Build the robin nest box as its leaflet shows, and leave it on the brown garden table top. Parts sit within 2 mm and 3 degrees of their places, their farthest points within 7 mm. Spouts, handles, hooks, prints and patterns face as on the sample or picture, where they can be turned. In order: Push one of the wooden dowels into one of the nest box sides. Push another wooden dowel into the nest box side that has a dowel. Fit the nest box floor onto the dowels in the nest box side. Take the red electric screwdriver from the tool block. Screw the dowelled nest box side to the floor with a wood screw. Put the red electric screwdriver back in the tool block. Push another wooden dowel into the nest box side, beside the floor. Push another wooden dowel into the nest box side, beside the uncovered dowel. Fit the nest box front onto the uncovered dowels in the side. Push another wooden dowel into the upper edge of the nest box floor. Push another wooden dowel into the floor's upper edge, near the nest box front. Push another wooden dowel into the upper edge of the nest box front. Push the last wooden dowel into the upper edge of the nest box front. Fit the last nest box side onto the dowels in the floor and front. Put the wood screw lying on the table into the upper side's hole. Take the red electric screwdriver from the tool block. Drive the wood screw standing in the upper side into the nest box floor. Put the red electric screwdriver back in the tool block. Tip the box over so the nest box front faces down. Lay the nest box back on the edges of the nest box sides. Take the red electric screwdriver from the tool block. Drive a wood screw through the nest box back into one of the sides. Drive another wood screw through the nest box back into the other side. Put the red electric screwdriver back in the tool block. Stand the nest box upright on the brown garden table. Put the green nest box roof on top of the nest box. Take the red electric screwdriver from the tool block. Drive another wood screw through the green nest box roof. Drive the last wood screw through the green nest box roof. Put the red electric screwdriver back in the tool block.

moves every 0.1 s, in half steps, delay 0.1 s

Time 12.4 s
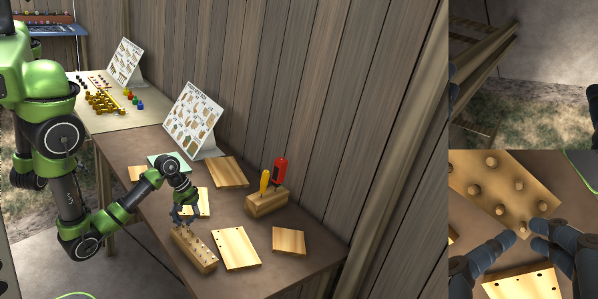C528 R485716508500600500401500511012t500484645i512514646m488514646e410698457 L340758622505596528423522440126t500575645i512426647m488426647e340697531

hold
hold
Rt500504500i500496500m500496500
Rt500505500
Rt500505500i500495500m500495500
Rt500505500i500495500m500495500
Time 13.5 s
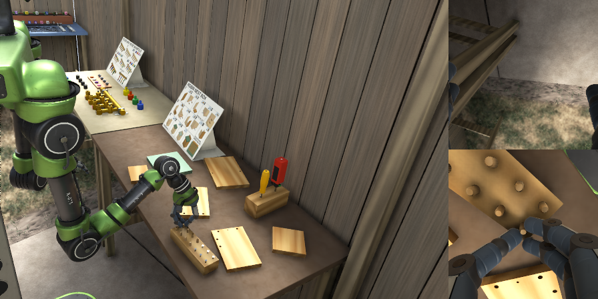C528 R485717508500600500401500511001t500490646i512510647m488506647e409698457 L340758622505596528423522440126t500575645i512426647m488426647e340697531

Rt500502500
hold
Ri500497499
hold
hold
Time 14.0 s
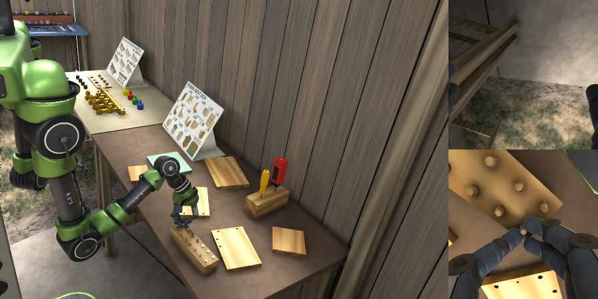C528 R485717508500600500401500511000t500491646i512509647m488507647e410698457 L340758622505596528423522440126t500575645i512426647m488426647e340697531

hold
hold
R497494499
R497486499
R499466498
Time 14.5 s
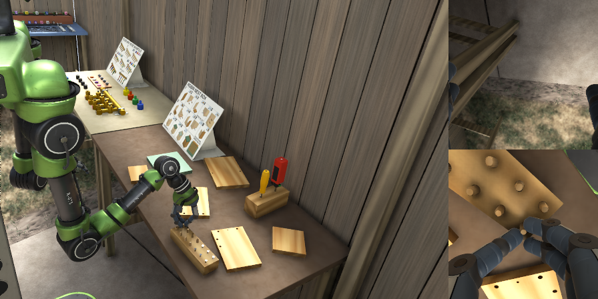C528 R485716508500600500401500511000t500491646i512509647m488507647e410698457 L340758622505596528423522440126t500575645i512426647m488426647e340697531

R500446500
R510436513500498500500
R519440531500494500500
R538460558500488500500
R554486584500482500500
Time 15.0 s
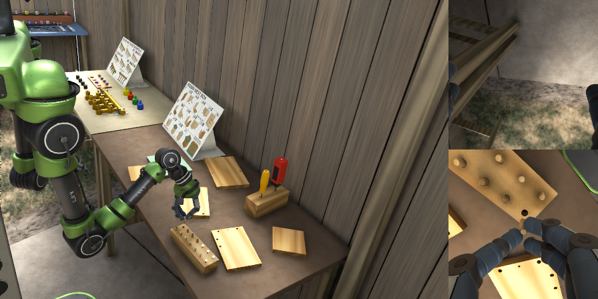C528 R486708509500600500401500511000t500491646i512509647m488507647e414697461 L340758622505596528423522440126t500575645i512426647m488426647e340697531

R565506601500478500500
R571516610500474500500
R565524601500476500500
R555530586500480500500
R535538557
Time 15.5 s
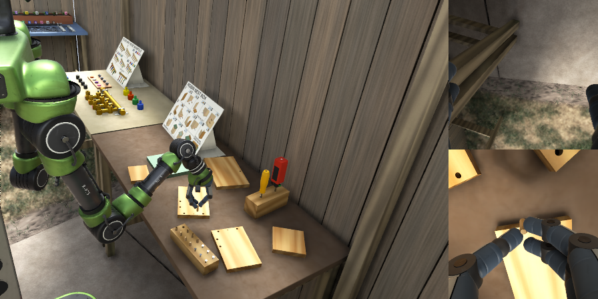C528 R497708527500600499400500497000t500491646i512509647m488507647e426693473 L340758622505596528423521440126t500575645i512426647m488426647e340697531

R519540531502492499500
R506532510
hold
R499508498502500499500
hold
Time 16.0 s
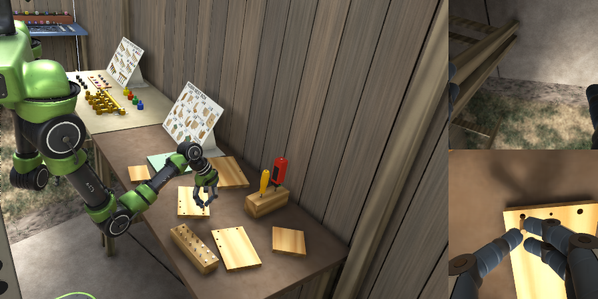C528 R501714535500600499400500491000t500491646i512509647m488507647e428691476 L340758622505596528423522440126t500575645i512426647m488426647e340697531

hold
hold
R499502498498500501500
R500506500497500503500
R500508500495500504500
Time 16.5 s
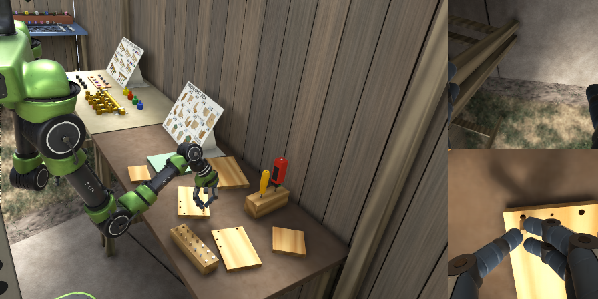C528 R502715535500600499400500491000t500491646i512509647m488507647e428691476 L340758622505596528423522440126t500575645i512426647m488426647e340697531

R502510499
R502512499497500503500
R502516499
R500518500
R499518498
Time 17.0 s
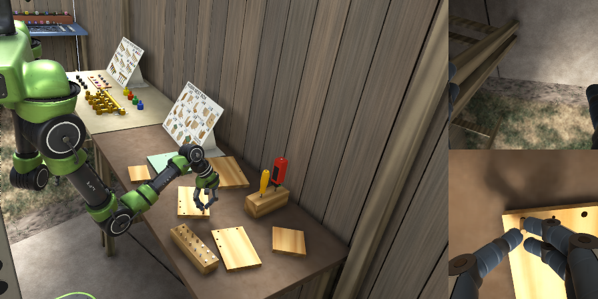C528 R502718535497600497400497491000t500491646i512509647m488507647e429691477 L340758622505596528423522440126t500575645i512426647m488426647e340697531

hold
hold
hold
hold
hold
hold
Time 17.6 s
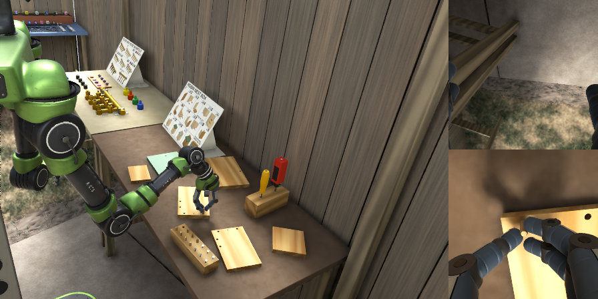C528 R502719535497600497400497491001t500491646i512509648m488507647e429691477 L340758622505596528423522440126t500575645i512426647m488426647e340697531

Rt500501500i500499500
Rt500501500i500499500
Rt500498500i500502500m500502500
Rt500497500i500503500m500503500
Rt500496500i500504500m500505500
Rt500495500i500505500m500506500
Ri500503499
Rt500498499
hold
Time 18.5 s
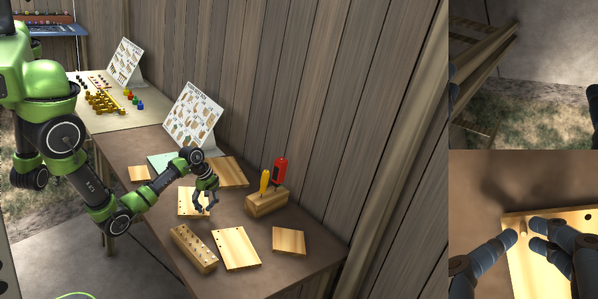C528 R502720535497600497400497491011t500485646i512514647m488513646e428691477 L340758622505596528423522440126t500575645i512426647m488426647e340697531

hold
R499492498
R499480498
R495472498
R486470492502500499500
R477480490503500497500
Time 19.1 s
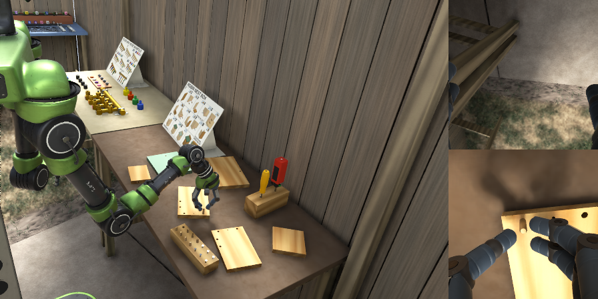C528 R502717535497600497400497491013t500484645i512515647m488514647e429691477 L340758622505596528423522440126t500575645i512426647m488426647e340697531

R471494488505500496500
R473510487505500496500
R481524490
R490530495
R495532498
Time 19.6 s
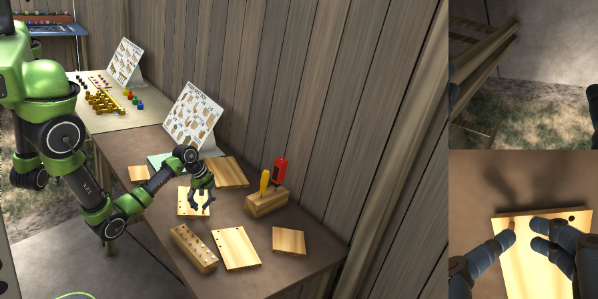C528 R498717533500600500400500491014t500484645i512515647m488514647e425693474 L340758622505596528423522439126t500575645i512426647m488426647e340697531

R495530498
Rt500501501
hold
hold
hold
R494500496
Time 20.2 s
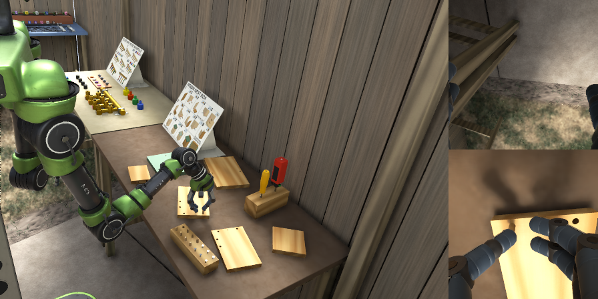C528 R498719534502600500400502491013t500485645i512515647m488514647e424693473 L340758622505596528423522440126t500575645i512426647m488426647e340697531

R493480494
R489458477500504504500t500501502
R484442455501508502500t500502501
R476440421500514500500t500501500
R470450396500518500500t500500499
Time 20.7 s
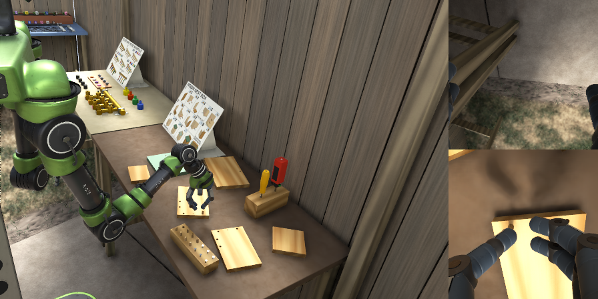C528 R496712528500600500400500494012t500485647i512515647m488514647e424694472 L340758622505596528423521439126t500575645i512426647m488426647e340697531

R466460380500522500500
R466466376500524500500
R468476386498522501500
R472486401498520501500
R480506433
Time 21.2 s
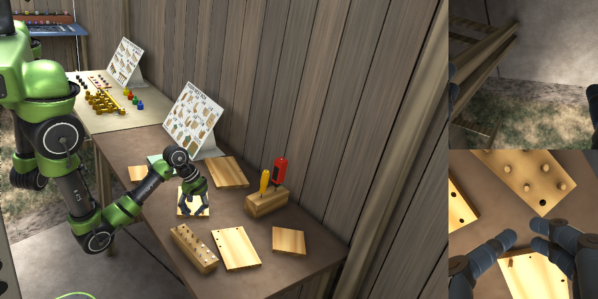C528 R491706508500600501400500507012t500485646i512515647m488514647e418696463 L340758622505596528423522440126t500575645i512426647m488426647e340697531

R487522462
R495524483
hold
hold
hold
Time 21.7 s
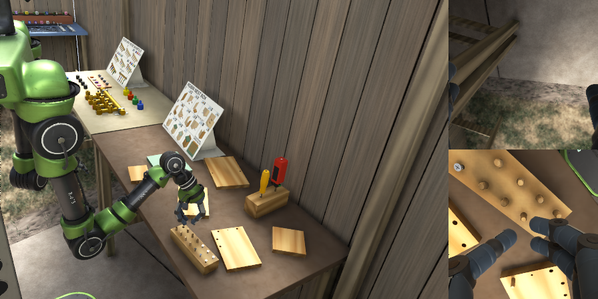C528 R489709502500600500401500511012t500485646i512515647m488514647e413697459 L340758622505596528423522440126t500575645i512426647m488426647e340697531

hold
hold
R497516499
R496530500
R495538498
R497536497
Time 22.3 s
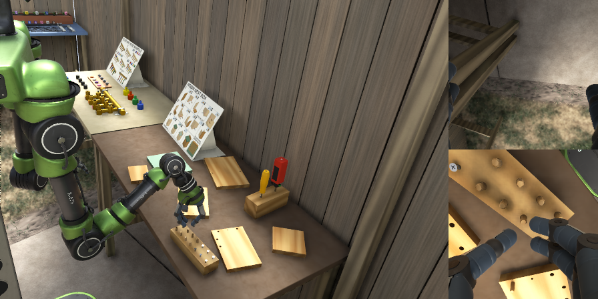C528 R489712502500600500401500512012t500485646i512515647m488514647e412697458 L340758622505596528423522440126t500575645i512426647m488426647e340697531

R499528498
R499522498
R499514498
hold
hold
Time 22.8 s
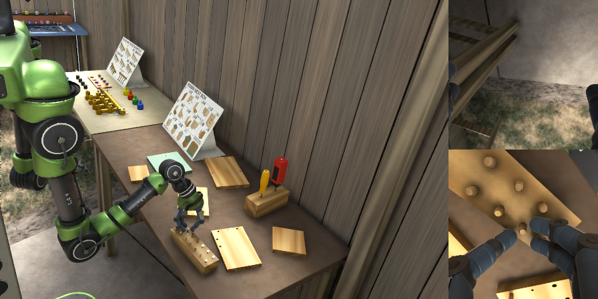C528 R489717502500600500401500511012t500485646i512515647m488514647e410698456 L340758622505596528423522440126t500575645i512426647m488426647e340697531

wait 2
Rt500506500i500495500m500495500
hold
Rt500506500i500495500m500495500
Rt500506500i500495500m500495500
Rt500501500i500499500m500495500
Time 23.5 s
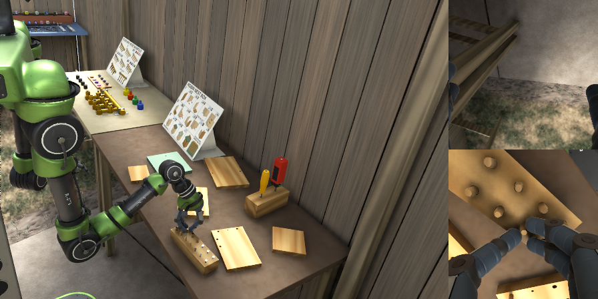C528 R489717502500600500401500511003t500490646i512511647m488510647e410698456 L340758622505596528423522440126t500575645i512426647m488426647e340697531

Rt500502499i500498499m500499500
hold
hold
hold
R499494498
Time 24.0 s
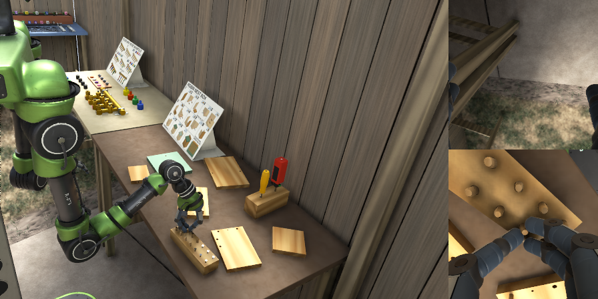C528 R489717502500600500401500511000t500492646i512511647m488507647e410698456 L340758622505596528423522440126t500575645i512426647m488426647e340697531

R500486500
R500464500
R501444502
R498434516502502499500
R492440535500504500500
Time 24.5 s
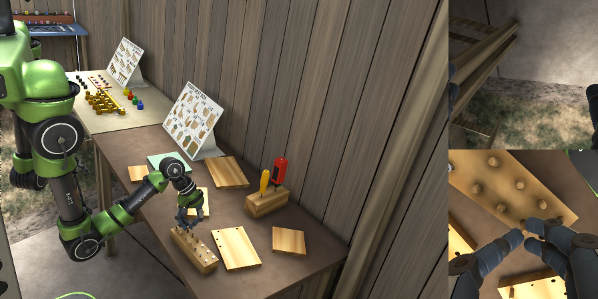C528 R489713502500600500401500511000t500492646i512511647m488507647e411697457 L340758622505596528423522440126t500575645i512426647m488426647e340697531

R486462568500506500500
R480486596500506500500
R475506622500508500500
R474516631500508500500
R475524622500508500500
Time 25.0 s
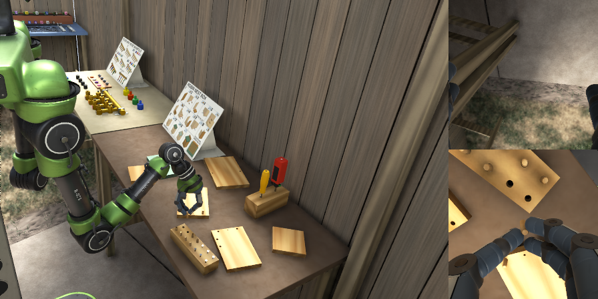C528 R487706515500600500401500515000t500492646i512511647m488507647e417696465 L340758622504596528423522440126t500575645i512426647m488426647e340697531

R479530601
R485536566502504499500
R490540536
R496532512
hold
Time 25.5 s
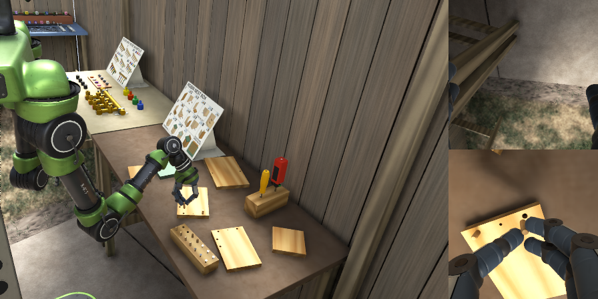C528 R483712533500600500402500519000t500492646i512511647m488507647e420694473 L340758622505596528423521439126t500575645i512426647m488426647e340697531

hold
R499502498
hold
hold
R499500498499500503500
R499502498498500505500
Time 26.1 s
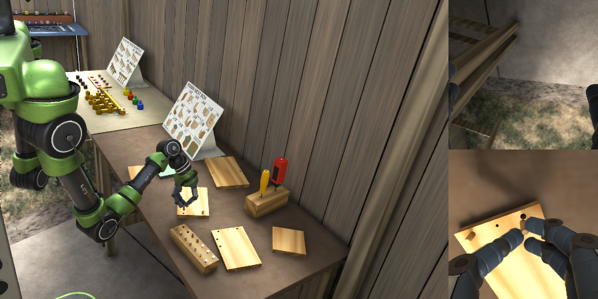C528 R483715533500600500402500519000t500492646i512511647m488507647e419694473 L340758622505596528423522439126t500575645i512426647m488426647e340697531

R501504497
R501504497498500507500
R501504497498500507500
R502504499498500507500
R501504497498500505500
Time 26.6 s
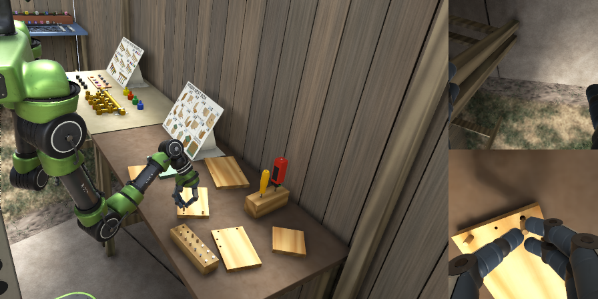C528 R483716533497600499402497519000t500492646i512511647m488507647e420694474 L340758622505596528423522440126t500575645i512426647m488426647e340697531

R501504497498500505500
R499504498496500506500
R499506498497500508500
R499508498
R501512497
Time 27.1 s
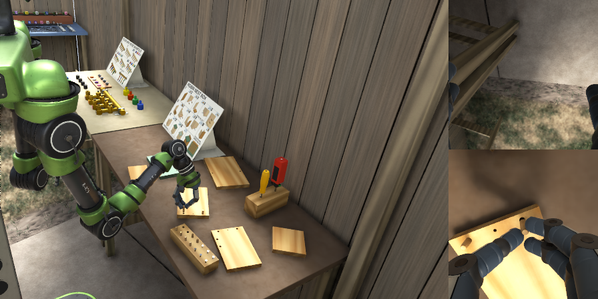C528 R483717533493600497402493519000t500492646i512511647m488507647e422693475 L340758622505596528423522440126t500575645i512426647m488426647e340697531

R501516497
R499516498
R499512498
hold
hold
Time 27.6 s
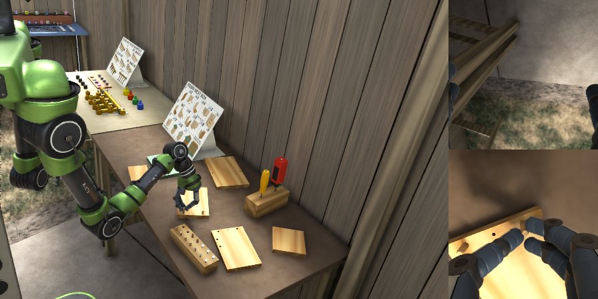C528 R483719533491600496402492519000t500492646i512510647m488507647e422693475 L340758622505596528423522440126t500575645i512426647m488426647e340697531

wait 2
Rt500501500i500499500
Rt500501500i500499500
Rt500498500i500502500m500502500
Rt500497500i500503500m500503500
Rt500496500i500504500m500505500
Rt500494500i500504500m500506500
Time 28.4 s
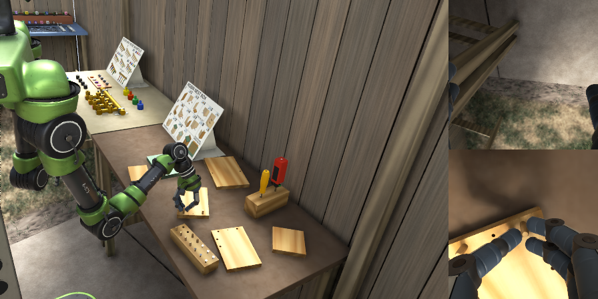C528 R483720533491600496402492519004t500489646i512513647m488509647e422693475 L340758622505596528423522440126t500575645i512426647m488426647e340697531

Ri500502500
hold
Rm500501500
Ri500499500
R499492498
R499480498
R495472498
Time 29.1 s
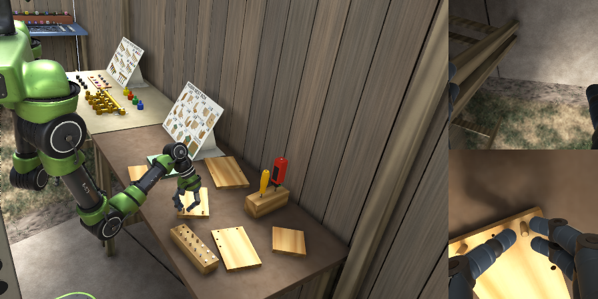C528 R483720533491600496402492519013t500484646i512515647m488515647e422693475 L340758622505596528423522440126t500575645i512426647m488426647e340697531

R490470497501500497500
R484478498503500492500
R477486496505500490500
R474496495504500488500
R474504495505500490500
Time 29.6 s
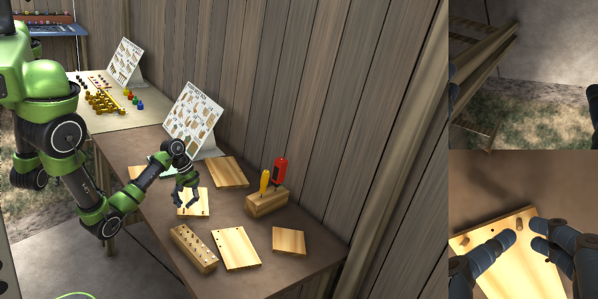C528 R482715533494600497402494519013t500484646i512514647m488515647e421693474 L340758622505596528423521440126t500575645i512426647m488426647e340697531

R480514497505500490500
R486526497
R493532498
R495534498
R495530498t500502500
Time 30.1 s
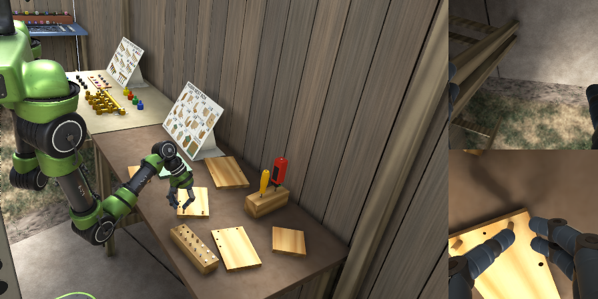C528 R478717533500600500402500519014t500483646i512514647m488515647e416695470 L340758622505596528423522440126t500575645i512426647m488426647e340697531

R495526498t500502500
hold
Rt500502500
hold
hold
R493500498t500492501i500509500m500509500 L509478501499508498500
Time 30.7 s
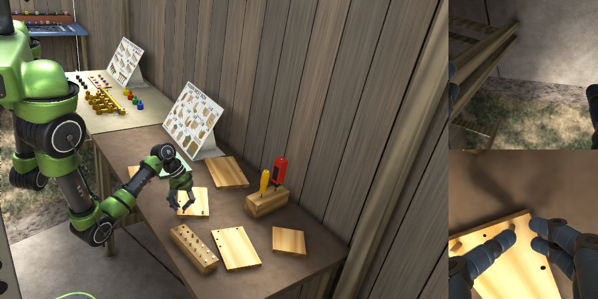C528 R479719533502600500402502519013t500484645i512514647m488515647e416695470 L340758622505596528423522440126t500575645i512426647m488426647e340697531

R496482495t500480501i500518500m500517500 L519456503500516496500
R506462478501504504500t500469500i500525499m500524500 L533424508503526490500
R520446458506512500500t500462498i500527499m500527500 L543402511506534487500
R528450440509516496500t500473499i500527499m500528499 L550386513511540485500
R528464433509518494500t500478500i500527500m500528499 L555378513517542483500
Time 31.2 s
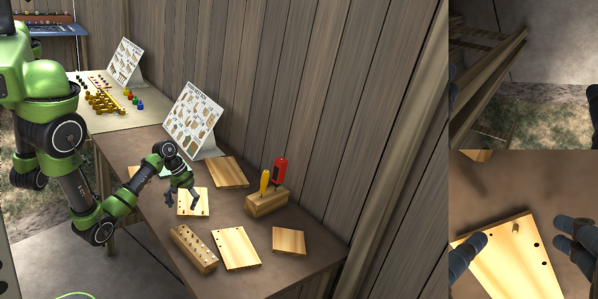C528 R481713529501600502403501523085t500445644i512547647m488547647e417695469 L346745624515595529416527453126t500575645i512426647m488426647e339697531

R521482449507514495500t500480501i500527500m500527500 L560376511521542483500
R512492470m500518500 L565374507525540482500
L578380502528534483500
L589390497531528481500
L604406502536520482500
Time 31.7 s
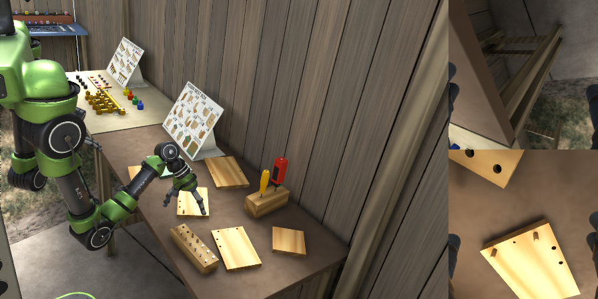C528 R483711523503600505404502529126t500425645i512574647m488574647e416696466 L358724626531588537411541478126t500575645i512426647m488426647e339697531

L614420511539516480500
L624430516540514482500
R499498498 L629438516540514482500
L618446510535514486500
L600456504530514488500
